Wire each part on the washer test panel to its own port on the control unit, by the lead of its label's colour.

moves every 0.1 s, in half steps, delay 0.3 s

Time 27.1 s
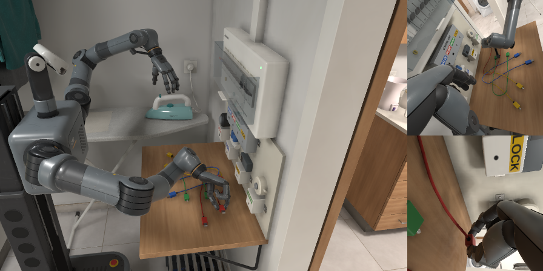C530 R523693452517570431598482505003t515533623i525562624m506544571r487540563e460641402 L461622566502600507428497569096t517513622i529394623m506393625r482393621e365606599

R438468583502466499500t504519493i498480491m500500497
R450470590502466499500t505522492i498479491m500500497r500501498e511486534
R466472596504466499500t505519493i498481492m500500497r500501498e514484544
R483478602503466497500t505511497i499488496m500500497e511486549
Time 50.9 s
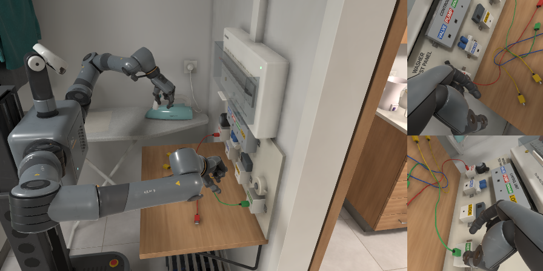C530 R517653433548588504521485597018t517522623i526570625m506544575r487540567e419611361 L464639553493596529404486525017t517477624i526430625m506457575r487460567e376611602

R427426468498516530500 L507540467516466500500
R426428466498516530500 L507540467518466499500e586512466
R434436464498514530500 L510542468518466499500e576492460
R444450463499512527500 L510540468516466498500e568478454
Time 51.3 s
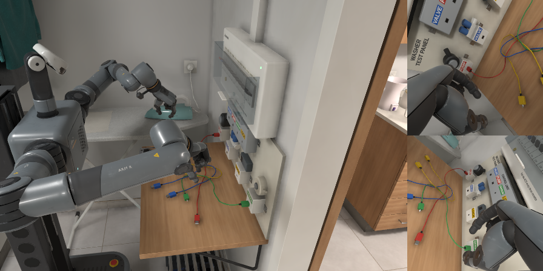C530 R500637426527596498535492593018t517522623i526570625m506544575r487540567e410608359 L466647546485592537401485497017t517477624i526430625m506457575r487460567e397619600

R468472476498506517500 L510540468514466498500e558456449
L510542468516466500500e556442439
R500498500 L510542470516466500500e552440432
L509542473516466500500e548448427
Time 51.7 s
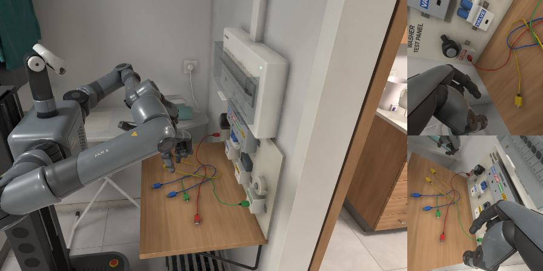C530 R485624419507600495545502589018t517522623i526570625m506544575r487540567e405608358 L467656539475587543405488470017t517477624i526430625m506457575r487460567e414619592

R500500500500500500500 L509540473516466498500e547460423
L509540471516466498500e546470419
L509540471514466498500e543480416
L509542471514466498500e537488417
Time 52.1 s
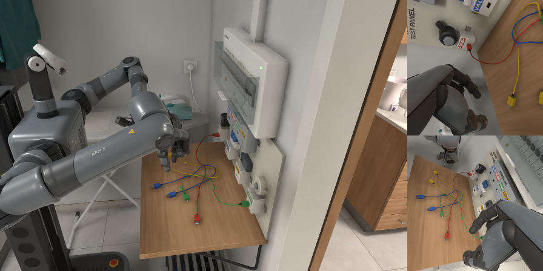C530 R484622417504600494546504589018t517522623i526570625m506544575r487540567e405608358 L469665532463581545417493445017t517477624i526430625m506457575r487460567e426606577

L509542473516468498500e532492414
L506542478516468498500e528498413
L503544487514466498500e521500419
L499546496514466498500e517506425
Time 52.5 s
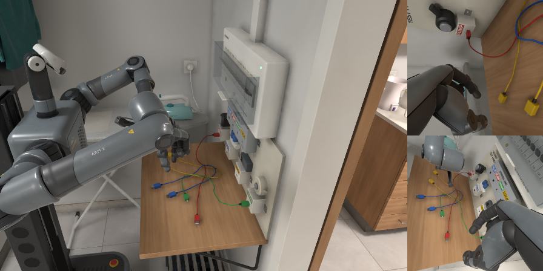C530 R484623417504600494546503589018t517522623i526570625m506544575r487540567e405608358 L471674526452576543434502425017t517477624i526430625m506457575r487460567e436602558

L496544501514470498500e514514436
L495540504512474499500e511518451
R501498502 L497524503506484498500e507512473
hold
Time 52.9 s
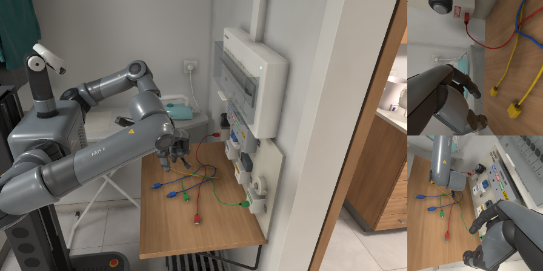C530 R484623417504600494546503589018t517522623i526570625m506544575r487540567e405608358 L471684522442572539456512411017t517477624i526430625m506457575r487460567e441602540

L501500502500500500500
L501498502
L498502501
L492522500e499498482
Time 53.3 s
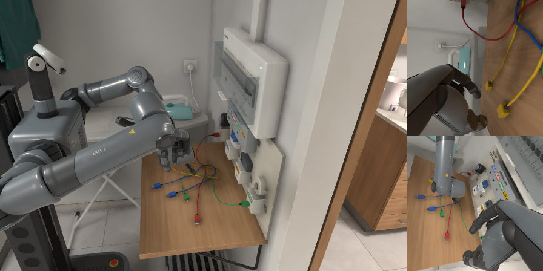C530 R484623417504600494546503589018t517522623i526570625m506544575r487540567e405608358 L471690522437570535468517407017t517477624i526430625m506457575r487460567e442604534

L486544502e503506472
L488546503e505516482
L494538502500498500500
L498530501
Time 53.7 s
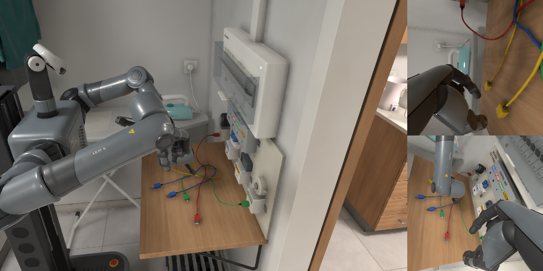C530 R484622418504600494546503589018t517522623i526570625m506544575r487540567e405608358 L470692523437570535468517407017t517477624i526430625m506457575r487460567e442604532

L498524501
hold
L498504501
hold
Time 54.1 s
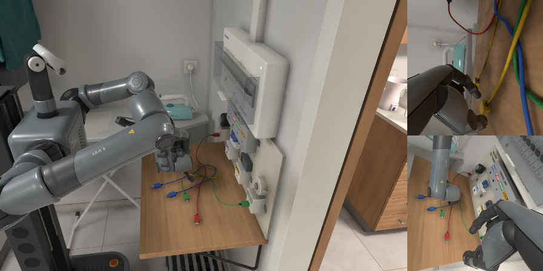C530 R484622417504600494546503589018t517522623i526570625m506544575r487540567e405608358 L468700523437569535468518407017t517477624i526430625m506457575r487460567e444609529

hold
Lt502498500i500502500
Lt502495500i500504500
hold
Li500504500
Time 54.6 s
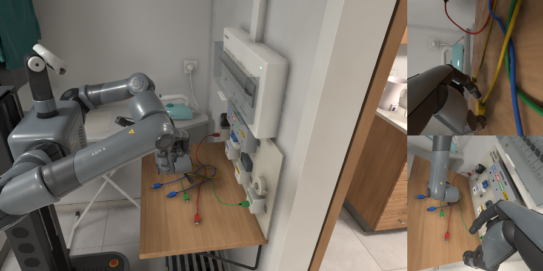C530 R484622417504600494546503589018t517522623i526570625m506544575r487540567e405608358 L468702523437570534468517407016t515477623i526430625m506457575r487460567e444610529

Lt502496500i500504500
L501502502i500504500
Lt502496500i500504500
Lt501496500i499505500
Lt501496500
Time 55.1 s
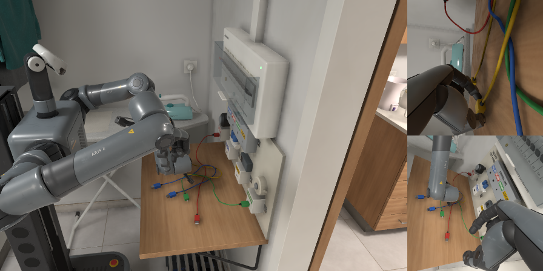C530 R484622417504600494546503589018t517522623i526570625m506544575r487540567e405608358 L468702523437570534468517407010t515473623i525435625m506457575r487460567e444610529

Lt501501500
Lt501492498i499510497m500500499r500500499
Lt502482494i498519492m500500497r500500497
L499500498t503475491i498526488
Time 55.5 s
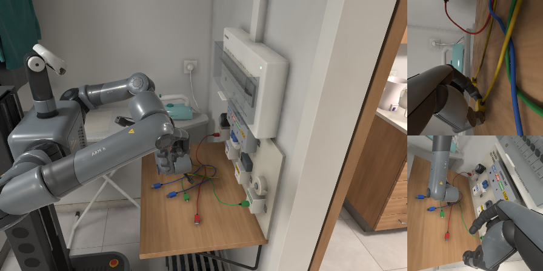C530 R484622417504600494546503589018t517522623i526570625m506544575r487540567e405608358 L468702523437570535468518407006t516470624i525438626m506457575r487460567e444610529

L510482491i498525488m500500497r500500497
L520462482498502501500t506476491i498525488m500500497r500500497
L520456476498512499500t507483495i499518493m500500497r500500497
L517460472497524497500t507490497i499511496m500500497r500500497
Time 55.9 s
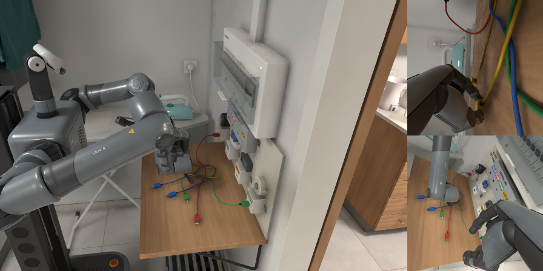C530 R484622418504600494546503589018t517522623i526570625m506544575r487540567e405608358 L468702523437569535468518407002t514467623i525440625m506457573r487459564e444610529

L513464472495532497500m500500497r500500497
L510466470495536497500t505489497m500500497
L510468468495536497500i499511496m500500497r500499497
L510470470495536497500
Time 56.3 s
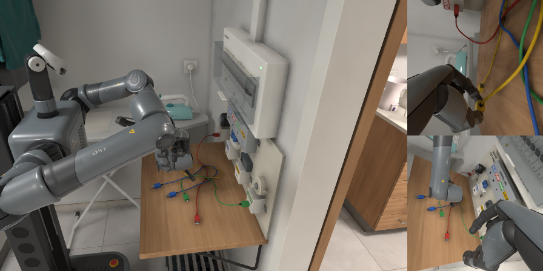C530 R484622417504600494546503589018t517522623i526570625m506544575r487540567e405608358 L473694518441571539460517410003t514468623i525440625m506457569r487459561e443605527

L513472472493536498500m500499498e482464497
L515474473493536498500m500499498r500499499
L519478472495536495500
L522482473495536495500
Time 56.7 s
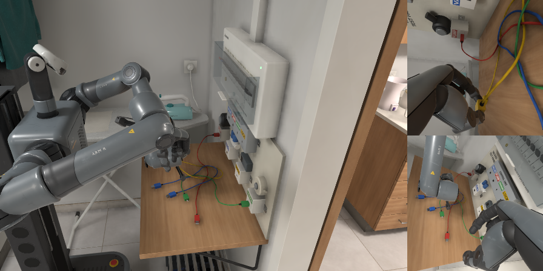C530 R484622417504600494546503589018t517522623i526570625m506544575r487540567e405608358 L476686512456574551437515424004t516469623i525440625m506456566r487459558e439598526

L524484473495536497500
L526486474493536498500
L529488476493536496500
L530490475495536495500t503487497i499512496r500499500
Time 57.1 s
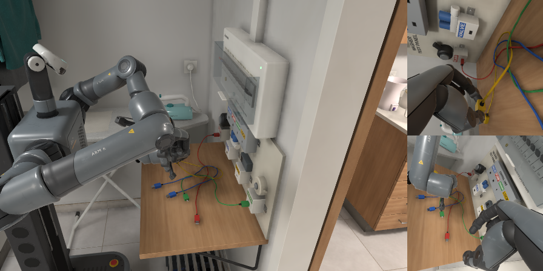C530 R484622417504600494546503589018t517522623i526570625m506544575r487540567e405607358 L480682506473577558419514443004t516469623i525440625m506455564r486458557e436592526

L531490477495536497500t503488497i499511496e491486511
L531490477493536498500e490486515
L531490477493536496500t503486496i499514495e493488519
L531492477495538495500t503487496i499513495
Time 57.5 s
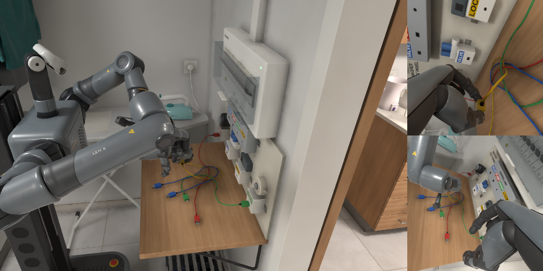C530 R484622418504600494546503589018t517522623i526570625m506544575r487540567e405608358 L488679500491580560407515467004t516469623i525440625m506455564r486458557e434589529

L533492476498538494500t504484495i499515494
L532492474500536494500t504482494i499518493
L534490472500536494500t504480493i498520491
L534490474500536494500t505477492i498522490
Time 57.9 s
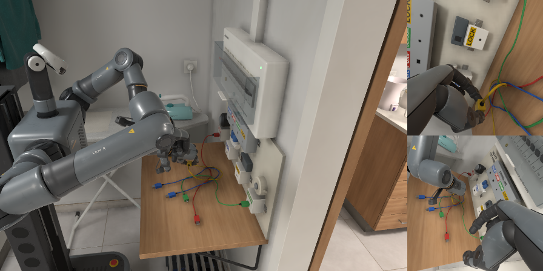C530 R484622417504600494546503589018t517522623i526570625m506544575r487540567e405607358 L495677495510582556402516494004t516469623i525440625m506455564r486457557e433586532

L535490476502536491500t506475491i498524489e498500515
L535492476502536491500e500502515
L535492476500536492500e501506520
L535492476500536494500e504508524
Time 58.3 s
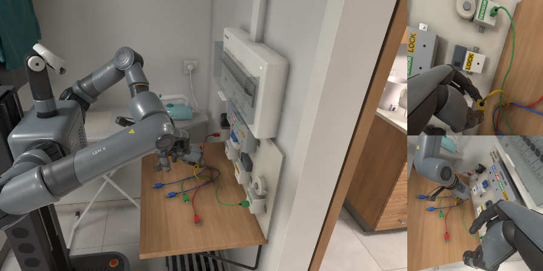C530 R484622417504600494546503589018t517522623i526570625m506544575r487540567e405607358 L503675489529581552404521521003t515468623i525440625m506455564r486457557e433586535

L535492476500536494500e505512526
L537490475500538492500e507516527
L537492475500538492500
L535492478500536494500
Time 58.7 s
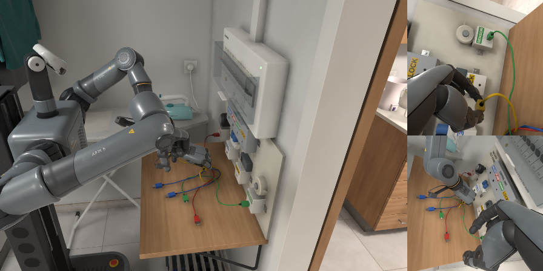C530 R484622417504600494546503589018t517522623i526570625m506544575r487540567e405607358 L512672483547578542415526546003t514467623i525440625m506455564r486457557e433587539

L536494482500536494500
L540496487500536492500
L539502498500534494500
L536504504500530494500
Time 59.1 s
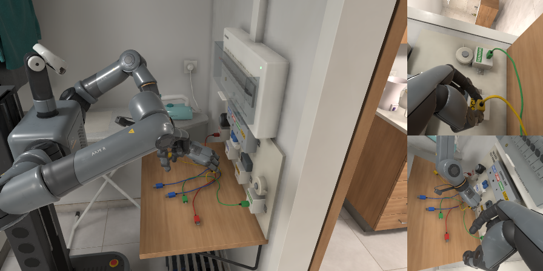C530 R484622417504600494546503589018t517522623i526570625m506544575r487540567e405607358 L520670477561574528433529568003t514467623i525440625m506455564r486457557e435592544

L522504506499518496500
L507502504
Lt507478492i498522490
Lt507486496i499515495m500499499r500500499
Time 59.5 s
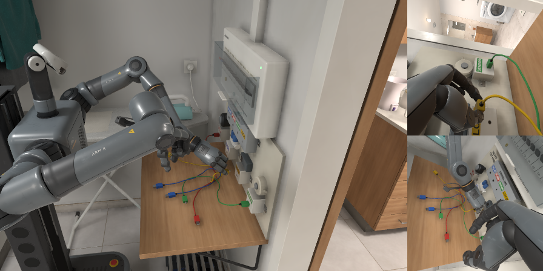C530 R484622417504600494546503589018t517522623i526570625m506544575r487540567e405607358 L529670476570570513454531583003t514467623i525440625m506455564r486457557e438602554

L500500500500500500500t507489497i499511496
Lt506489497
Lt504489497
hold
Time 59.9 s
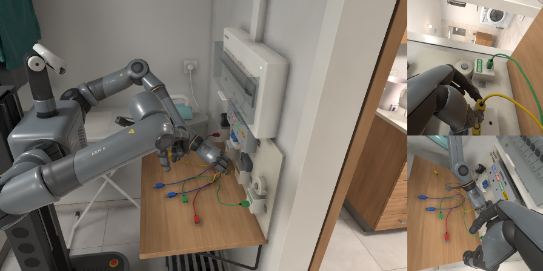C530 R484622417504600494546503589018t517522623i526570625m506544575r487540567e405607358 L530670476571570511456532584003t515468623i525440625m506455564r486457557e438604555

L502506501502504499500
L510522512508514500500
L514536521513520501500
R501500502 L517538522513520501500t502488497
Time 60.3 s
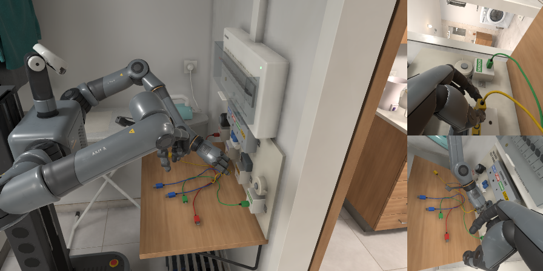C530 R484622418504600494546503589018t517522623i526570625m506544575r487540567e405607358 L530671476571570511456532584005t518468623i525439625m506455563r486457556e438604555

L513532517511516501500
L507516509
hold
hold
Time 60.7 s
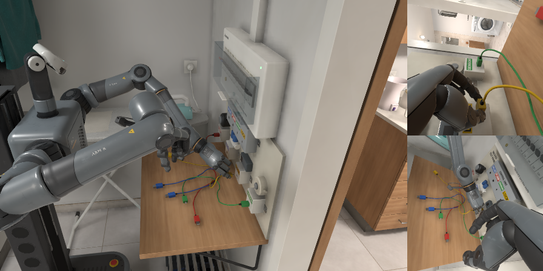C530 R484622418504600494546503589018t517522623i526570625m506544575r487540567e405607358 L533677479572569508467525591005t517469623i525439625m506454563r486457556e439612559

hold
L501500502501500496500
L502500501502498491500
L504500501
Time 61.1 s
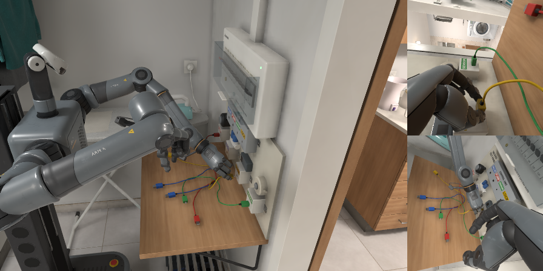C530 R484622417504600494546503589018t517522623i526570625m506544575r487540567e405607358 L534679480572569507470522593005t517469624i525439625m506455563r486457556e439614560

L504500499
L504498501
L507498502
L509500502
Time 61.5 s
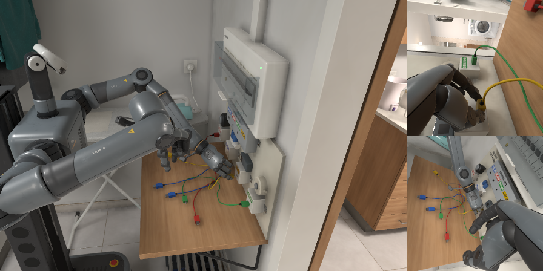C530 R484622417504600494546503589018t517522623i526570625m506544575r487540567e405607358 L534679481574566508470523593005t517468624i525439625m506455563r486457556e440615560

L509500502
L511500503
L514502505t502486496i499514495r500500501
Lt502483494i499517493
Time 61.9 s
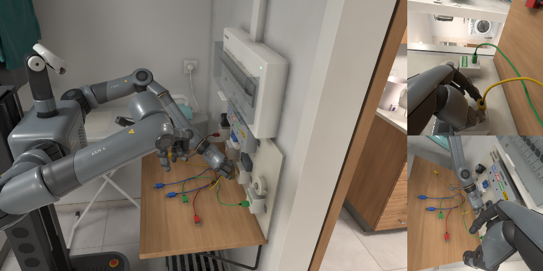C530 R484622417504600494546503589018t517522623i526570625m506544575r487540567e405607358 L536679481574566508470523593005t517469624i525439625m506455563r486457556e440616560

Lt502480493i499519492
Lt502478492i498521491
Lt503476491i498523490
L509502504t504475490i498524489
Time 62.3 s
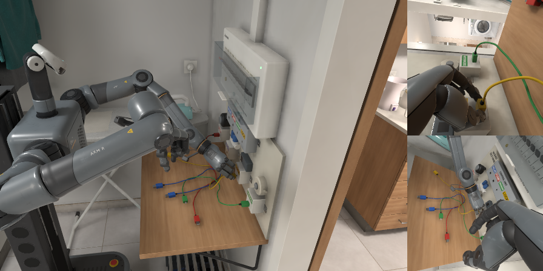C530 R483622417504600494546503589018t517522623i526570625m506544575r487540567e405607358 L537679481574567508470522593005t517468623i525440625m506455563r486457556e440617560

L514502505
L519504507
L521504509
L523506508
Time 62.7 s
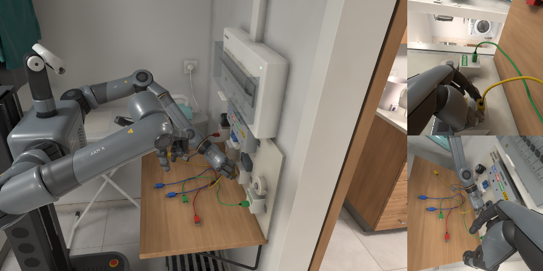C530 R483622417504600494546503589018t517522623i526570625m506544575r487540567e405607358 L537679481574567508470523593003t515468623i525440625m506455563r486457557e440617560

L521504509
hold
hold
L517504508
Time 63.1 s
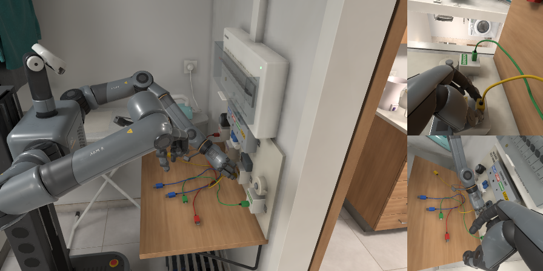C530 R483622417504600494546503589018t517522623i526570625m506544575r487540567e405607358 L538679482574567508470522593003t515467623i525440625m506455563r486457557e441619560

L509500504
L502498499e500482492
L502498499e500484492
Le501496496
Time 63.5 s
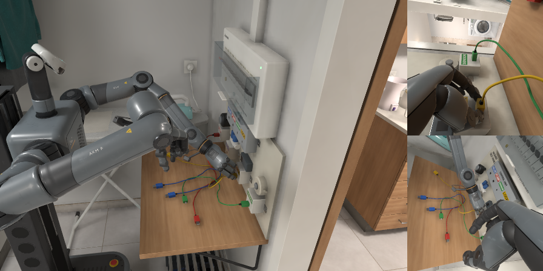C530 R483622417504600494546503589018t517522623i526570625m506544575r487540567e405607358 L538679482574567508470522593003t515467623i525440625m506455563r486457557e441619560

hold
hold
L504498499t504482494i498519492
Lt501494498i499507498
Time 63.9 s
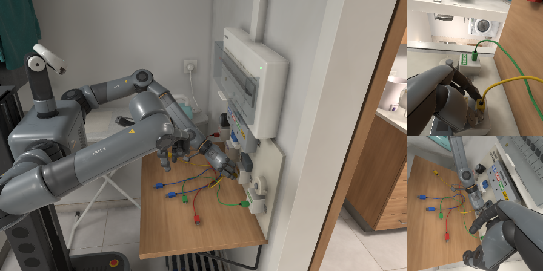C530 R484622418504600494546503589018t517522623i526570625m506544575r487540567e405608358 L538679481574567508470523593003t515467623i525440625m506455563r486457557e440616559

Lt500501500i500499500
Lt500501500i500499500
Lt500501500i500498500
Lt500501500i500498500
L501498502t501505500i501494500m500501502r500501501
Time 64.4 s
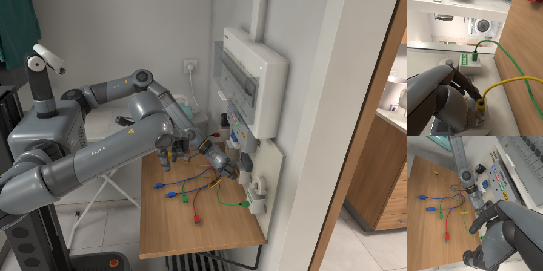C530 R484622418504600494546503589018t517522623i526570625m506544575r487540567e405608358 L538679481574566508470523593006t515469623i525439625m506455563r486457557e441616559

Lt502508500i501492500m500501506r500501505
Lm500502507
Lt501504501m500501508r500501505
Li500499500m500500506r500501505
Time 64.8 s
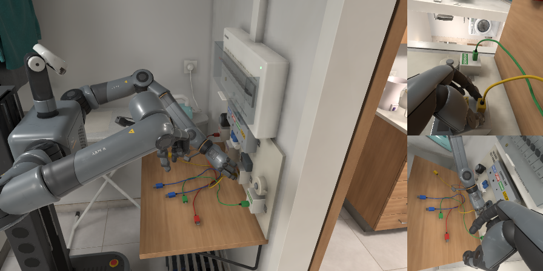C530 R484622417504600494546503589018t517522623i526570625m506544575r487540567e405608358 L538679481574566508470523593011t515473623i525435625m506455564r486457557e441616559

Lm500500504
L496498499t500499500m500500502r500501503
L481486497m500500501r500501502
L468474496502502501500m500500501
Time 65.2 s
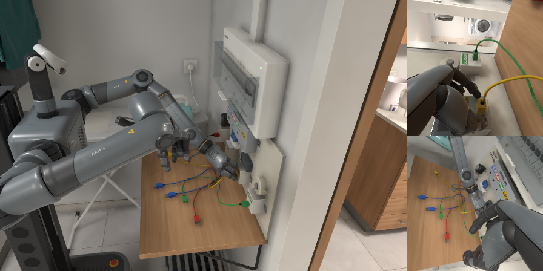C530 R484622417504600494546503589018t517522623i526570625m506544575r487540567e405608358 L538679481574566508470523593018t516478624i526430625m506456573r487459564e441616559

L468468496504516505500
L475470499507530509500
L478478502507536511500
L478484504507536511500
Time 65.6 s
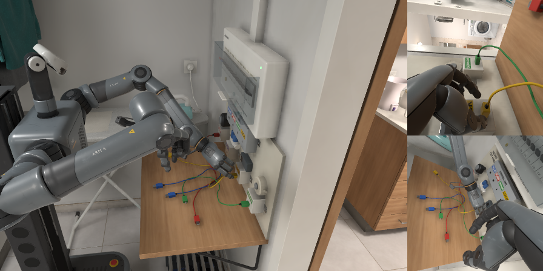C530 R484622417504600494546503589018t517522623i526570625m506544575r487540567e405608358 L534675480574567507472521594018t516478624i526430625m506456574r487460567e439611559

L474490505507536511500
L468494503507536511500
L466498503507536511500
L468502505505536511500
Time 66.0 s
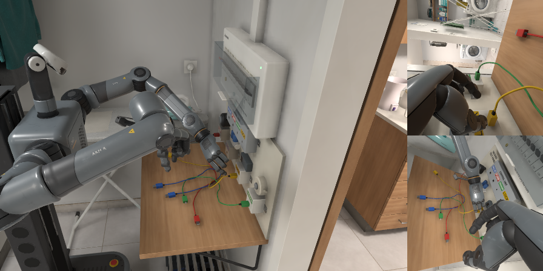C530 R484622418504600494546503589018t517522623i526570625m506544575r487540567e405608358 L528670480569572492496515599018t516477624i526430625m506457575r487460567e436615567

L468504505505536511500
L468502503507536511500
L467502501507536511500
L467502501507536511500
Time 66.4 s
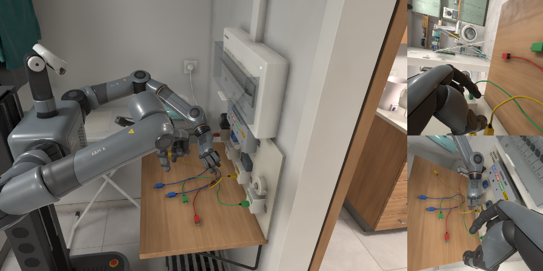C530 R484622417504600494546503589018t517522623i526570625m506544575r487540567e405608358 L520670481559577478522511597018t516477624i526430625m506457575r487460567e435621571

L468502503507536511500
L470502504509534510500
L470502504509534510500
L468504503507536511500
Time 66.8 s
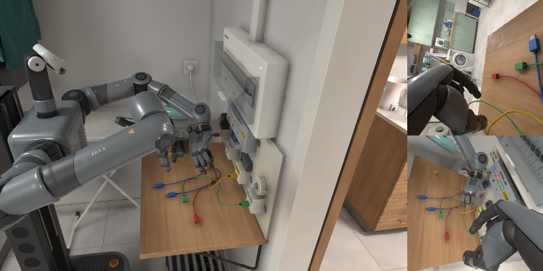C530 R484622417504600494546503589018t517522623i526570625m506544575r487540567e405608358 L513671481546583467547508588018t516477624i526430625m506457575r487460567e437622569

L468504505507536511500
L470504504507536511500
L470504504507536511500
L469504507509534510500e513494465
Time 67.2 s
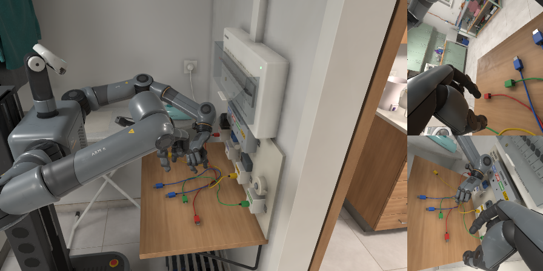C530 R484622417504600494546503589018t517522623i526570625m506544575r487540567e405608358 L505672481530587462569508572018t516477624i526430625m506457575r487460567e439622564

L469504507508536508500
L469504507504536507500
L467506509501536504500
L467508509501538502500
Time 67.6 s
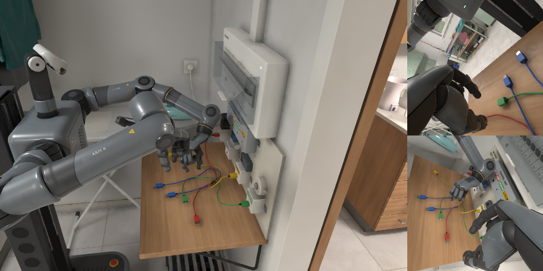C530 R484623417504600494546504589018t517522623i526570625m506544575r487540567e405608358 L498673482513591461585510552018t516477624i526430625m506457575r487460567e442622557

L468508511500538500500
L468506511500538500500
L467506509498538501500
L468508511498538501500
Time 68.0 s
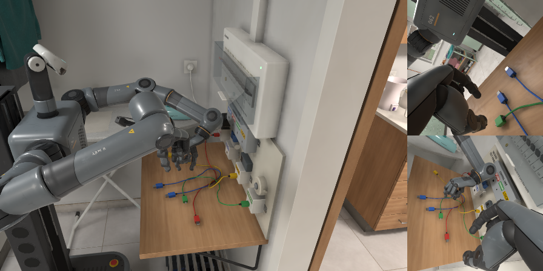C530 R484622418504600494546503589018t517522623i526570625m506544575r487540567e405608358 L490674484500592460596512526018t516477624i526430625m506457575r487460567e444623553

L468508511498536501500
L468508511500536500500
L468508511500538500500
L468508511499538502500
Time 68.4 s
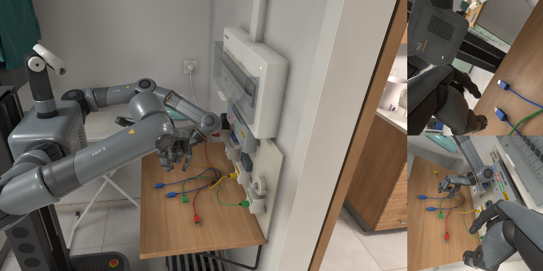C530 R484622417504600494546503589018t517522623i526570625m506544575r487540567e405608358 L483676487488591461599511497018t516477624i526430625m506457575r487460567e445623551

L467506509499538502500
L470506510500538500500e500486492
L470510510500538500500e498482492
L471512508498538501500
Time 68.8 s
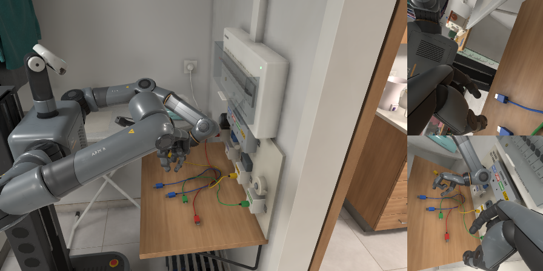C530 R484622417504600494546503589018t517522623i526570625m506544575r487540567e405608358 L475678489477591464594512469018t516477624i526430625m506457575r487460567e445622549

L477516506498538501500e501484481
L485522504498536501500e500472471
L490528501500536500500e502478462
L493532498500538500500e502484456
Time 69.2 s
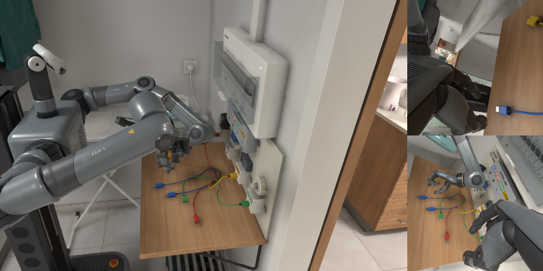C530 R484622417504600494546503589018t517522623i526570625m506544575r487540567e405608358 L468680491468590471581511443018t516477624i526430625m506457575r487460567e445620547

L495532497498536501500e501488460
L498528499498530501500e502494468
L498516501499516498500
L500506500499506498500
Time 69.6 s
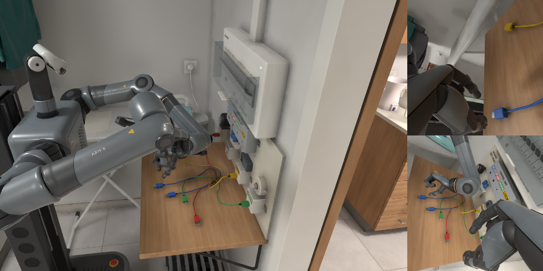C530 R484622417504600494546503589018t517522623i526570625m506544575r487540567e405608358 L466687491461590481562510422018t516477624i526430625m506457575r487460567e445615540

L500500500
hold
L499502498
L495522495500498500500
